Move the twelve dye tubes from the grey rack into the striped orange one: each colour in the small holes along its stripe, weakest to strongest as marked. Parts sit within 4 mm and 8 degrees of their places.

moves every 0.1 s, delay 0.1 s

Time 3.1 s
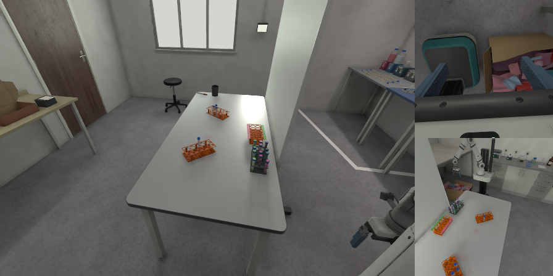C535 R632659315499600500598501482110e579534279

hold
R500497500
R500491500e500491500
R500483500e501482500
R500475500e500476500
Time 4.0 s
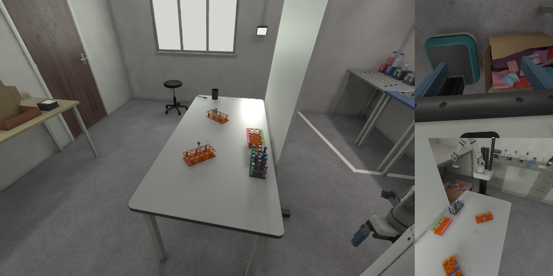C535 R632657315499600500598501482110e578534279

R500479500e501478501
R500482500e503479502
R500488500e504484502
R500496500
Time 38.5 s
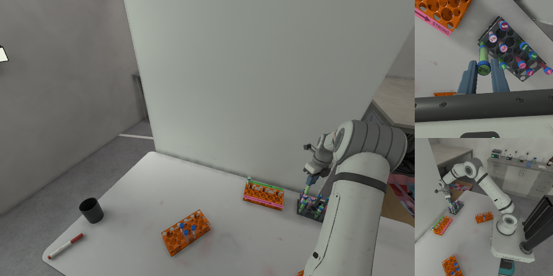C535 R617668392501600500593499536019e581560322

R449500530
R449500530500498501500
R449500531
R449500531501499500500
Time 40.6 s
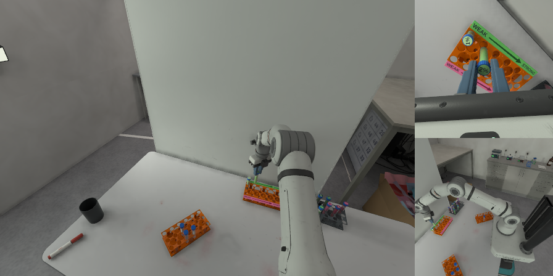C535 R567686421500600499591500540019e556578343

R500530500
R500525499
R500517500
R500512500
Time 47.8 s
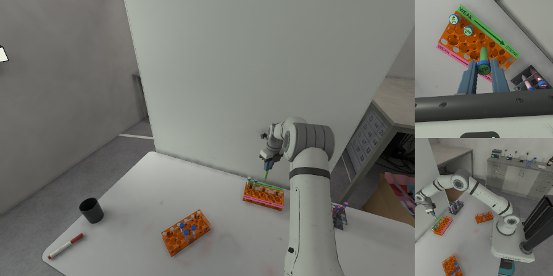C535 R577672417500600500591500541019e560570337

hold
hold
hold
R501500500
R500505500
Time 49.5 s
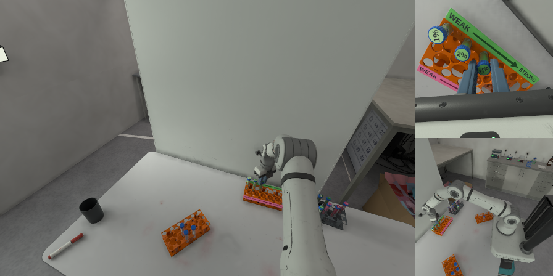C535 R576700418500600500591500541019e561586345

hold
hold
hold
hold
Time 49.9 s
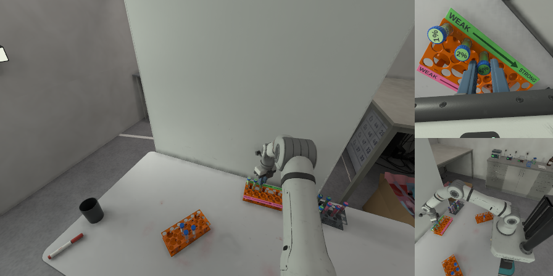C535 R576700418500600500591500541019e561586345

hold
R500500500
hold
hold
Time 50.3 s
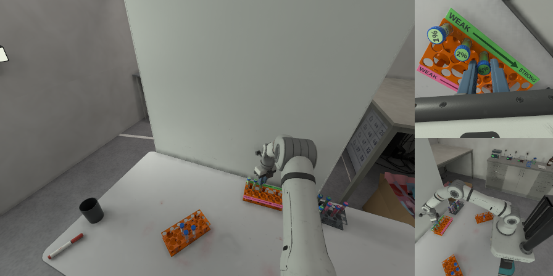C535 R576700418500600500591500541019e561586345

hold
R500500500500500500517
hold
hold
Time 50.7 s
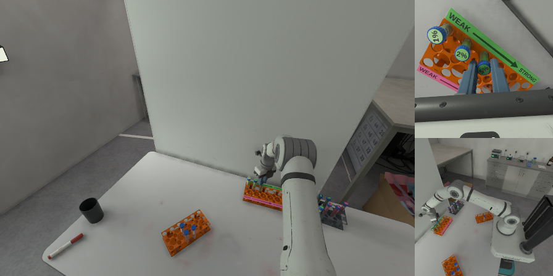C535 R576700418500600500591500541019e561586345

hold
hold
hold
R500497500
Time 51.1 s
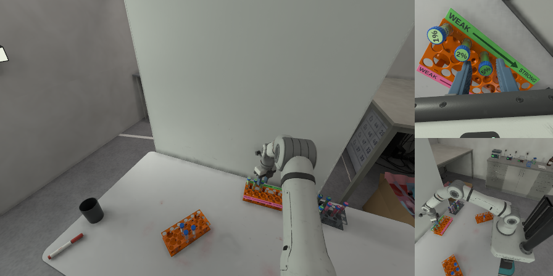C535 R576700418500600500591500541036e561586345

R500491500
R502481498
R508468494
R518463488
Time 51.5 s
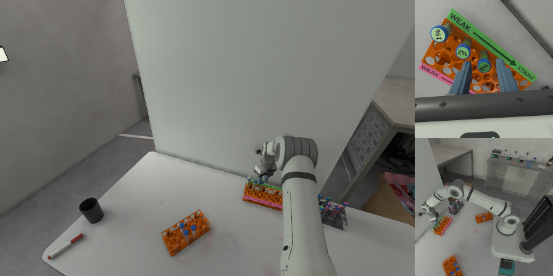C535 R576697418500600500591500541036e561584344

R532470479500501500500
R543483471500502500500
R550493467500502500500
R550497466500502500500
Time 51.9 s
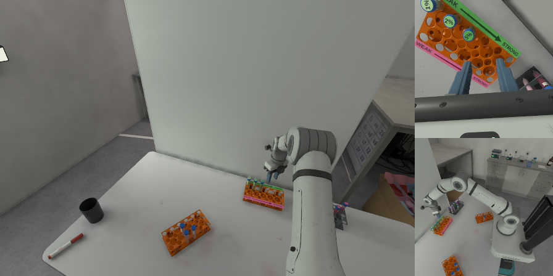C535 R587685411500600500592500540036e567573338

R550499467
R550500467499502500500
R551500467
R550500467500502500500
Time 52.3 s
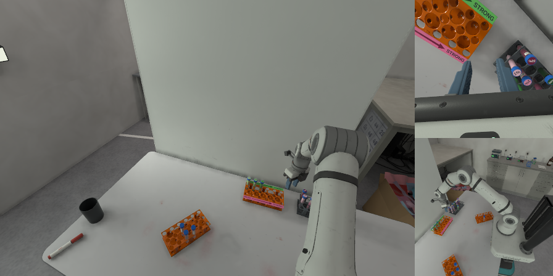C535 R608685398500600500593500538036e577569331

R550501467
R548504467500502500500
R543509471
R534513477499502499500
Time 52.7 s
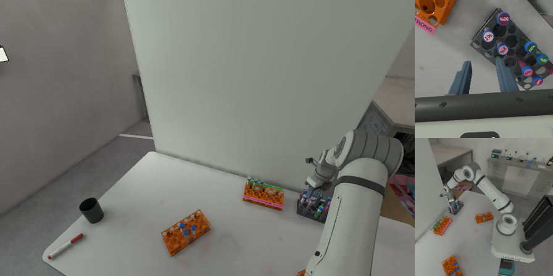C535 R627685384499600500593500536036e588568324

R521516486
R510514493
R503509498
hold
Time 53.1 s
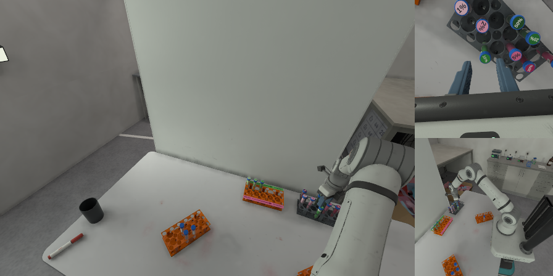C535 R637691378500600500594500534036e595572322

hold
hold
hold
R500505500
R501512500
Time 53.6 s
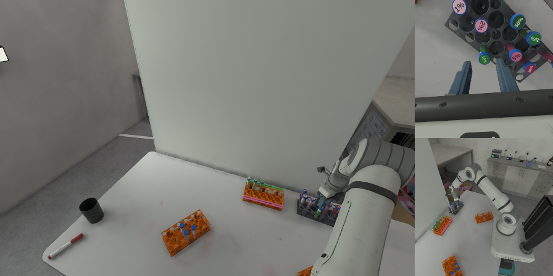C535 R638692378500600500594500534036e595572322

R501517500
R501518500
R500514500
R500510500
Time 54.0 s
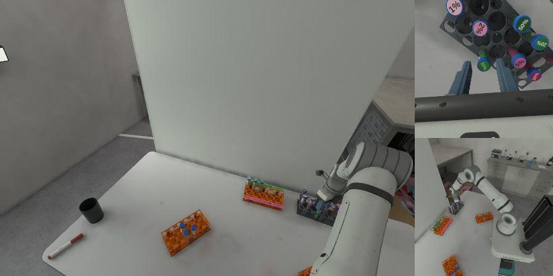C535 R638698378500600499594500534036e596576324

R500505500
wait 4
R500500500500500500479
hold
hold
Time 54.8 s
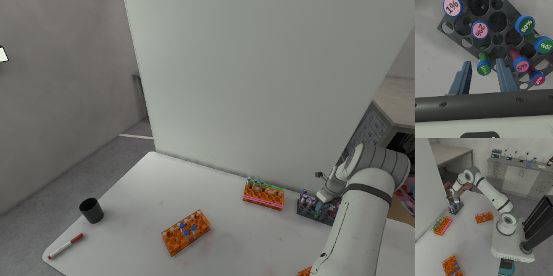C535 R638700378500600500594500534036e597578325

hold
hold
hold
R500496500
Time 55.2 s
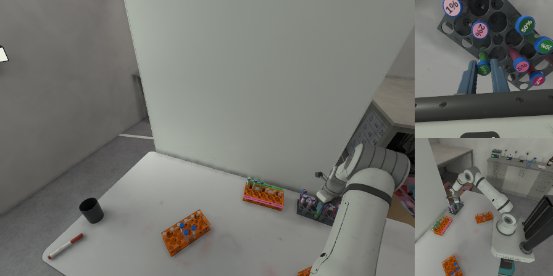C535 R638700378500600500594500534020e597578325

R500490500500500500495
R500480500
R500469500
R499457500
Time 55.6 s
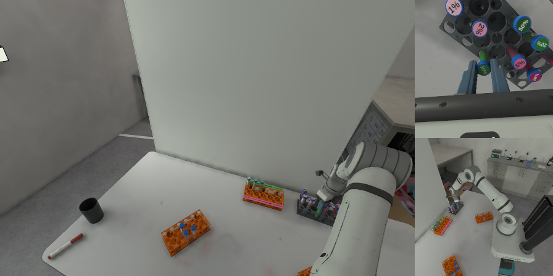C535 R638697378500600500594500534019e596575324

R498448501
R490448506
R479455515500499500500
R467467524
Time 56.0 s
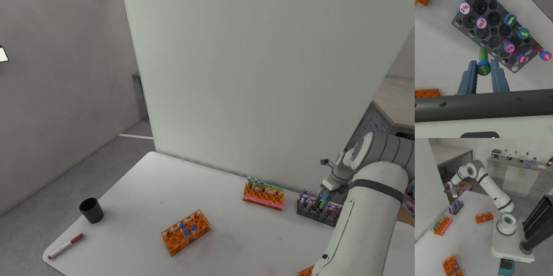C535 R637678379500600500594500534019e591565319

R459480529500498501500
R455491532500498501500
R453498533
R453500534500498500500
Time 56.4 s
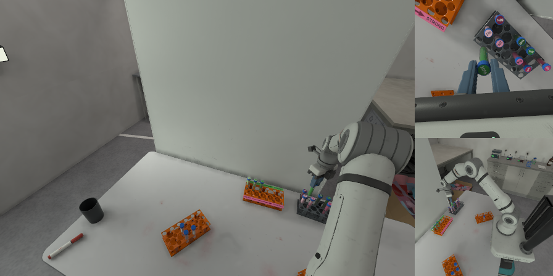C535 R622668389500600500593500536019e582560322

R453500533
R453500533501498500500
R453501533501498501500
R455504531500498501500
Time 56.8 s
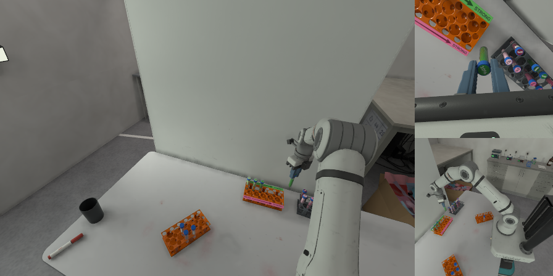C535 R603668403500600500592500538019e572563328

R460508528500498500500
R470512521
R482514513
R493512505
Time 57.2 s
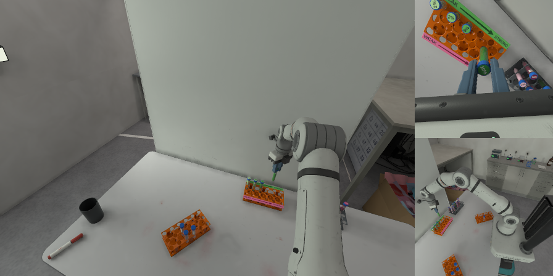C535 R587671414501600500591500541019e565569335

hold
hold
hold
R500500500
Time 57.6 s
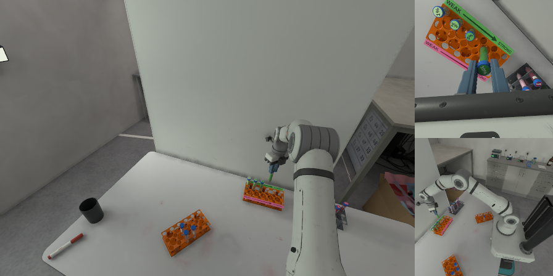C535 R585674415500600500591500541019e564571337

R500501500
R500508500
R500517499
R500528499
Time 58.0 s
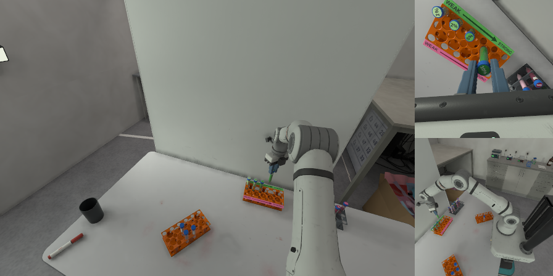C535 R585676415500600500591500541019e564571337

R500534499
R500537499
R500535500
R500531500
